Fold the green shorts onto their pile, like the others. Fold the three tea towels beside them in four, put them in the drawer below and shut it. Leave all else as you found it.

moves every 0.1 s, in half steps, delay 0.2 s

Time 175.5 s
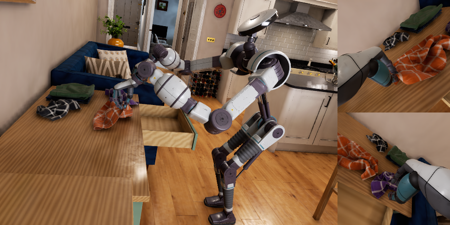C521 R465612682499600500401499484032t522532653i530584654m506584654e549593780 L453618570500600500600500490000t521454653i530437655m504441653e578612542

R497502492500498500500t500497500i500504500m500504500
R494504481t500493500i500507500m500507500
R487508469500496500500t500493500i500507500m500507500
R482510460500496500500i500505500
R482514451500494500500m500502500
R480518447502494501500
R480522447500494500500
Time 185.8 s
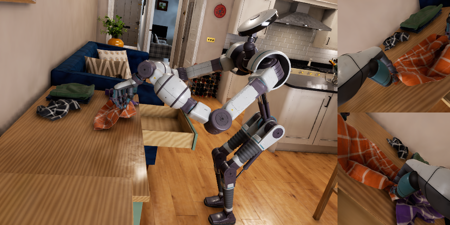C521 R452639645501600500406501466000t521550652i525569653m505565655e539605749 L453618570500600500600500490000t521454653i530437655m504441653e578612542

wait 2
R500488500 L501494498
R499474497500498500500 L502488496499502502500
R497456496501496503500 L504478493501504503500
R498444495500494504500e487472504 L507470490501506503500
R498430495498492504500e484466505 L509460487501508503500
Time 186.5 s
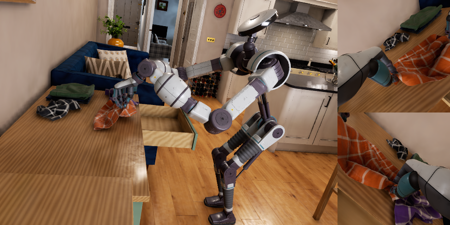C521 R452634645501600500406501465000t521550652i525569653m505565655e538603748 L453615570499600500599501489000t521454653i530437655m504441653e578612541

R499424493498490504500e484466501 L510456485501508503500
R499420488498490504500e484466496 L509452482501508503500
R500420487498490504500e482466495 L510448480500508504500
R502420487498490504500e483466494 L510448480500510504500
R502422487498490504500e485468495 L513448479503510504500
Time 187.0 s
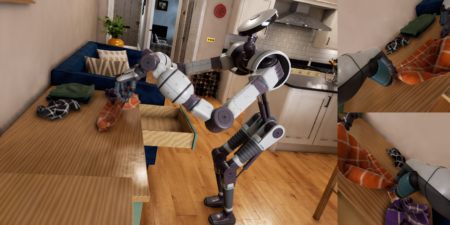C521 R451614642497600499410497457000t521550652i525569653m505565655e534594749 L455603566496600500598504482000t521454653i530437655m504442653e579607537

R504420484497490505500e484466492 L513442478503508504500
R506424483497490505500 L514442476503506504500
R508422479496490504500 L515438474502506505500
R508422475496490504500 L517436471502506505500
R509426473498490504500 L520434470502506505500
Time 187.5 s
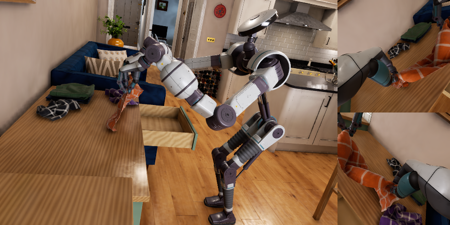C521 R452593638493600496414491450000t521550652i525569653m505565655e530586746 L459589560492600502596509475000t521454653i530437655m504442653e579602533

R510424471498490504500 L520432470502508505500
R513424471496490504500 L520430470502508505500
R513424471496490504500e487462482 L518428469502506505500
R513426471497490505500 L519428471502506505500
R512422472497490505500 L518428473502506505500
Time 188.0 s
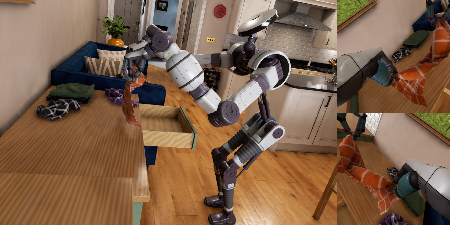C521 R455574630489599492419487442000t521550652i525569653m505565655e526577741 L464571552486599505594514469000t521454653i530437655m504442653e579594528

R513426475496490504500 L520430474503506504500
R511424479496492504500 L519428476503506504500
R511424479496494504500 L518426478502506505500
R513424479496494504500 L519426480502506505500
R513424482e490452484 L519426480502506505500
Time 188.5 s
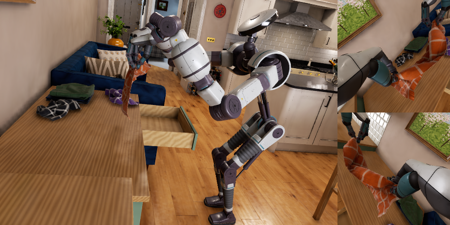C521 R458554624486598488425481437000t521550652i525569653m505565655e522567735 L468551545482598507591519464000t521454653i530437655m504442653e578585524

R515424483498496504500e491452482 L518422482503506504500
R515422483496494504500e492456480 L518422482501504503500
R515424483496494504500 L518424482502504505500
R513432487496496504500 L516430486502504505500
R513440487498496504500 L515438488501504503500
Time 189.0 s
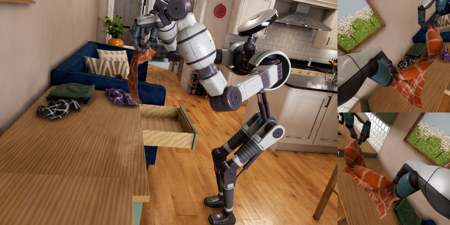C521 R461532618483597484429476434000t521550652i525569653m505565655e520556730 L474529540478597510588525460000t521454653i530437655m504442653e575574523

R509454491499496502500 L512452490501504503500
R507468495497498501500 L507468495
R504486497 L504486497
hold
hold
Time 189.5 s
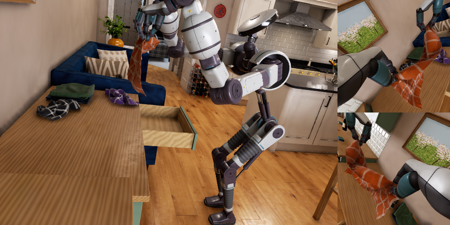C521 R463523617482597482431474433000t521550652i525569653m505565655e520550726 L476520539476597511587526459000t521454653i530437655m504442653e574567522

R500500500
hold
hold
hold
hold
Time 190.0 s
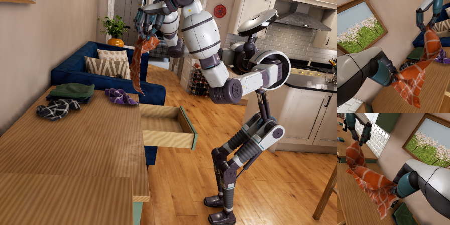C521 R463523617482597482431474433000t521550652i525569653m505565655e520550726 L476520539476597511587526459000t521454653i530437655m504442653e574567522

hold
hold
hold
hold
hold
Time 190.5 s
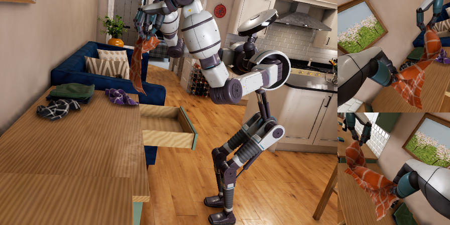C521 R463523617482597482431474433000t521550652i525569653m505565655e520550726 L476520539476597511587526459000t521454653i530437655m504442653e574567522

hold
hold
hold
hold
hold
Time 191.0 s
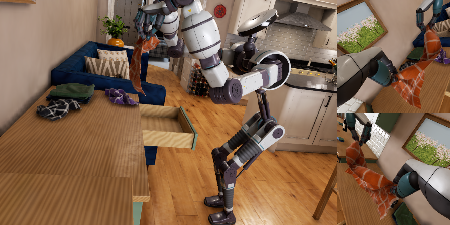C521 R463523617482597482431474433000t521550652i525569653m505565655e520550726 L476520539476597511587526459000t521454653i530437655m504442653e574567522

hold
hold
hold
hold
hold
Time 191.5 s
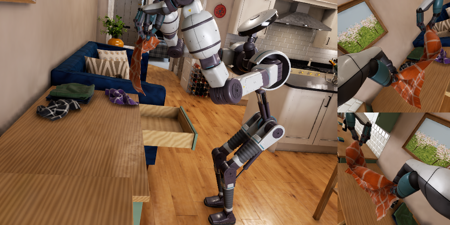C521 R463523617482597482431474433000t521550652i525569653m505565655e520550726 L476520539476597511587526459000t521454653i530437655m504442653e574567522

hold
hold
hold
hold
hold
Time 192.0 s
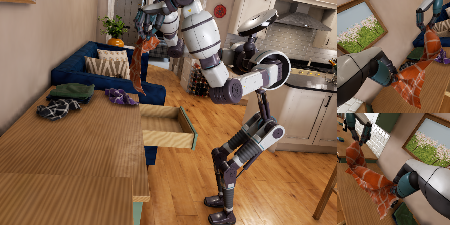C521 R463523617482597482431474433000t521550652i525569653m505565655e520550726 L476520539476597511587526459000t521454653i530437655m504442653e574567522

hold
hold
hold
hold
hold
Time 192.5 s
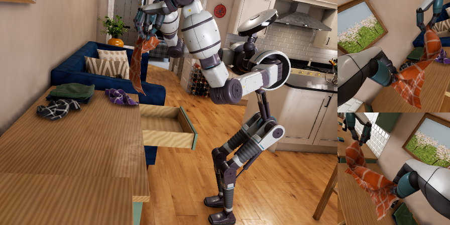C521 R463523617482597482431474433000t521550652i525569653m505565655e520550726 L476520539476597511587526459000t521454653i530437655m504442653e574567522

R499502502 L500502500500502500500
R497504505502498501500 L500504500
R497508510502496501500 L498510499500502500500
R497512514500496500500 L498512499500504500500
R496516516498496499500 L500516500500504500500
R495518518500496500500 L500516500500504500500
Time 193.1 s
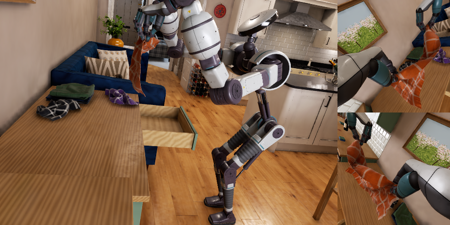C521 R463524618482597482432474431000t521550652i525569653m505565655e520552728 L476522538477597512586526457000t521454653i530437655m504442653e574568522

R497520519500496500500 L500518500500506500500
R497518519500494500500 L500518500500506500500
R497516519500494500500 L500518500500504500500
R495516518500496500500 L500516500500504500500
R495516518500496500500 L500516500500504500500
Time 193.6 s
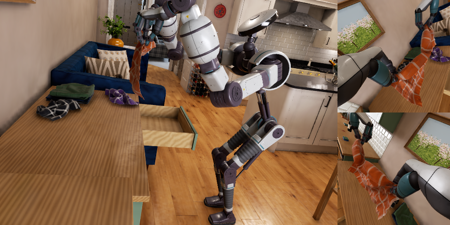C521 R462529623482597481435474428000t521550652i525569653m505565655e521556733 L476527539477596513584526453000t521454653i530437655m504442653e575571522

R497514514500496500500 L498516499498504499500
R499510511 L498512499
R498508508501498498500 L500506500500502500500
hold
hold
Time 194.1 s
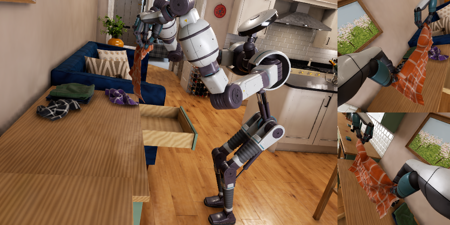C521 R461532626483597481437474427000t521550652i525569653m505565655e521559736 L476530539477597513583526451000t521454653i530437655m504442653e576573522

hold
L500502500
hold
hold
hold
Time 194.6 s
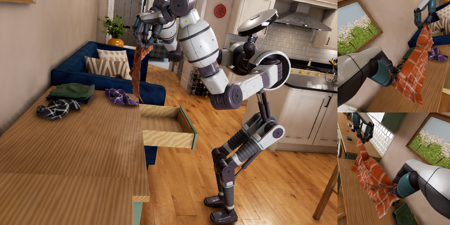C521 R461532627483597481437475426000t521550652i525569653m505565655e521559736 L476530539477597513583526451000t521454653i530437655m504442653e576573522

hold
R500500504 L501498503 B500501500
R499500506499500502500 L499500506 B500503500
R498500508 L498500508 B500505500
R499500511 L497500510 B500506500
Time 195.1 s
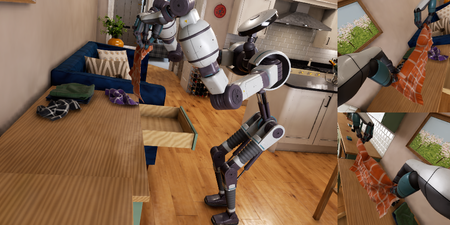C521 R461532627483597481437474427000t521550652i525569653m505565655e522559736 L476530539477597513583526451000t521454653i530437655m504442653e576573522

R498500513 L498500513 B500507501
R498500517 L498500517 B500508501
R497500519 L497500519 B500509500
R496498521 L496500521 B500510500
R497500523 L495500524500502500500 B500511500
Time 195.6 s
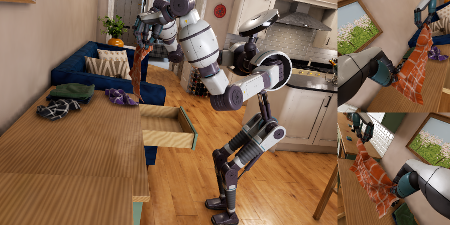C521 R461533627482597481437474427000t521550652i525569653m505565655e523560735 L476530539477597513583526451000t521454653i530437655m504442653e576574519

R496500525 L496500525 B500512501
R495500527 L495500527 B500513501
R495500527e506496523 L495500527 B500514501
R496500530 L494500530 B500515500
R495500533 L495500533 B500516500
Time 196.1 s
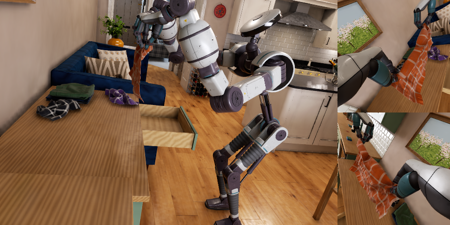C521 R461533626483597480438474426000t521550652i525569653m505565655e525561733 L476530539477597513583526450000t521454653i530437655m504442653e575574515

R495502533 L494502535 B500516501
R494500535 L493500532 B500517501
R494498535 L493500532 B500517501
R494500535 L494500535 B500517500
R495500536 L495500536 B500517501
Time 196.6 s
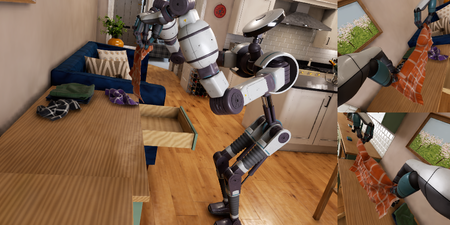C521 R461532626483596480438474426000t521550652i525569653m505565655e528561730 L476530538477597513583526451000t521454653i530437655m504442653e574575509

R495500538 L495498538 B500518501
R495498538500502500500 L493498537 B500518501
R494500535 L494500535 B500517500
R494500535 L495500533 B500517500
R494500535 L495500536500502500500 B500517501
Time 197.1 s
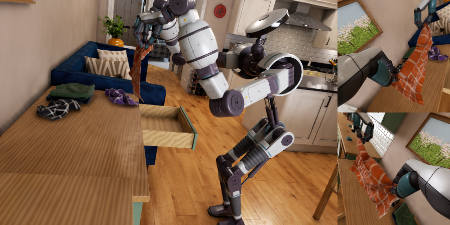C521 R461532626482597481437474427000t521550652i525569653m505565655e531563727 L476530538477597513583526451000t521454653i530437655m504442653e572576503

R495500536 L494500535 B500516501
R495500531 L494500530 B500516501
R495500531 L494500530 B500515500
R495500529 L495500531 B500515500
R495500529 L496500530 B500514501
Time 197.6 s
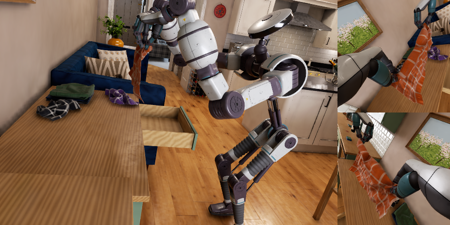C521 R461533626483597480437474426000t521550652i525569653m505565655e535563723 L476530538478597513583526450000t521454653i530437655m504442653e571576498

R495500527 L495498527 B500513501
R496498525 L495500522 B500511501
R497498523 L495500522 B500511500
R496500521 L496500521 B500510500
R497500519 L497500519 B500508500
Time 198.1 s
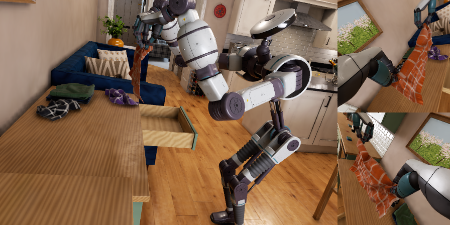C521 R462532626483597480438474426000t521550652i525569653m505565655e537564720 L476530538477597513583526451000t521454653i530437655m504442653e570576494

R497500514 L497500514 B500507501
R497500514 L498500513 B500506500
R499500511 L497500510 B500505500
R499500506 L499500506 B500503500
L500498504 B500502500
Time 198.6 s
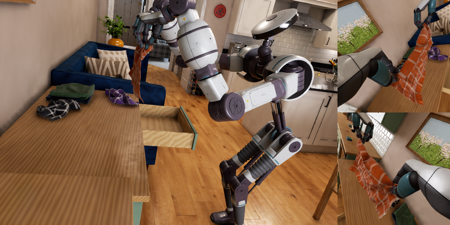C521 R461532626483597480438474426000t521550652i525569653m505565655e539564719 L476530538477597513583526451000t521454653i530437655m504442653e570576492

R499500502
hold
hold
hold
hold
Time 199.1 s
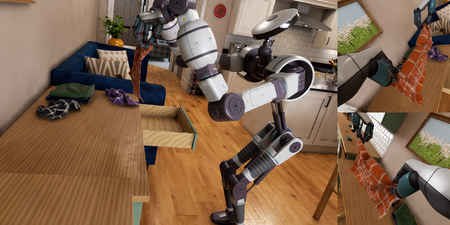C521 R461532626483597480438474426000t521550652i525569653m505565655e539564718 L476530538477597513583526451000t521454653i530437655m504442653e570576492

hold
hold
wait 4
B500503500
B500507500
B500512500
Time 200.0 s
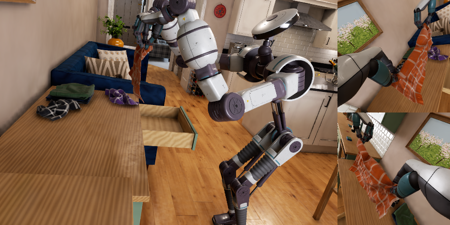C521 R461532626483597480438474426000t521550652i525569653m505565655e539564718 L476530538477597513583526451000t521454653i530437655m504442653e570576492

B500516500
B500521500
B500524500
B500528500
B500530501
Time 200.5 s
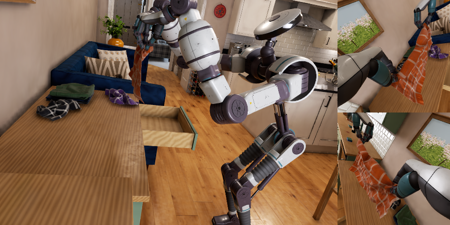C521 R463532617483597480438474426000t521550652i525569653m505565655e541564709 L477530529477597513583526451000t521454653i530437655m504442653e571576483

B500533501
B500535500
B500537500
B500538500
B500539501
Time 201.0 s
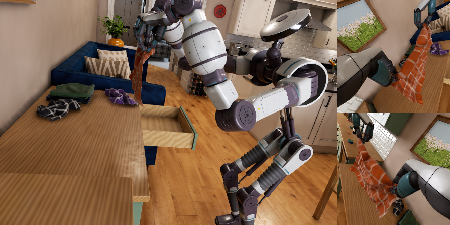C521 R466532599483597480438474426000t521550652i525569653m505565655e543564692 L480530511477597513583526451000t521454653i530437655m504442653e574576465

B500540500
B500540500
B500539500
B500537501
B500535501
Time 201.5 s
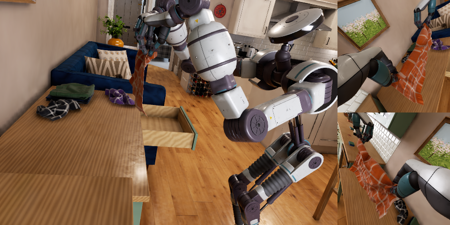C521 R470532576483597480438474426000t521550652i525569653m505565655e547564671 L484530488477597513583526451000t521454653i530437655m504442653e578576445

B500533500
B500531500
B500528500
B500524501
B500521500
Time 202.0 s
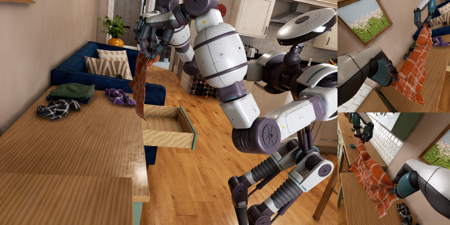C521 R472532561483597481438474426000t521550652i525569653m505565655e549564654 L487530473477597513583526451000t521454653i530437655m504442653e581576428

B500517500
B500513500
B500508500
hold
hold
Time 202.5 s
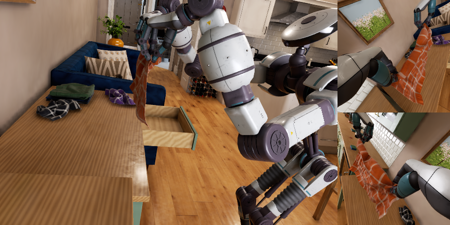C521 R474532553483597481438474426000t521550652i525569653m505565655e551564646 L489530465477597513583526451000t521454653i530437655m504442653e582576420

hold
hold
hold
hold
hold
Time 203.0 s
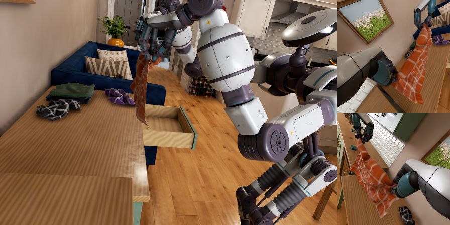C521 R473532554483597480438474426000t521550652i525569653m505565655e551564646 L488530466477597513583526451000t521454653i530437655m504442653e582576420

R510508503 L508508502
R521516504501500498500 L521516504499500497500
R533528505504500497500 L534528504497500496500
R542536505504500496500 L544534502497500496500
R550546507504500496500 L552548504496500494500
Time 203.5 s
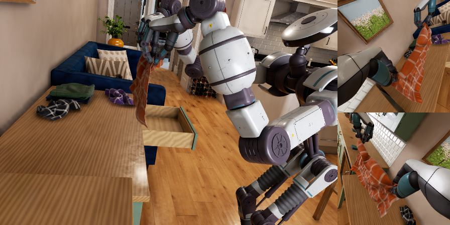C521 R477536554484597481438475426000t521550652i525569653m505565655e552566648 L492533466479597512584525451000t521454653i530437655m504442653e584579418

R555554507505500494500 L555554506497500492500
R552558508505500494500 L551560506496502491500
R546560505505500494500 L546562505496502491500
R538562505505500494500 L538562504497500492500
R531564505506500492500 L530564502497500492500
